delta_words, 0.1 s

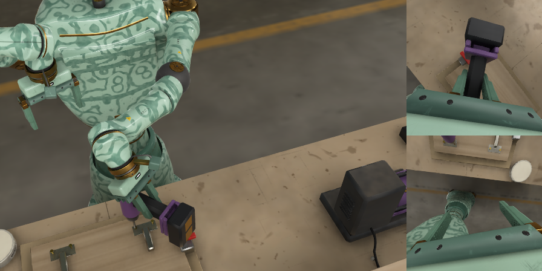R -375 790 823, 0 100 0, -78 0 -63, 110. L -140 934 640, 39 89 -23, -50 -1 -86, 31. Camera 1966, -1 73 68, 100 2 0

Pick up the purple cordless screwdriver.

R away 1 L near 1 tipaway 0 close 31
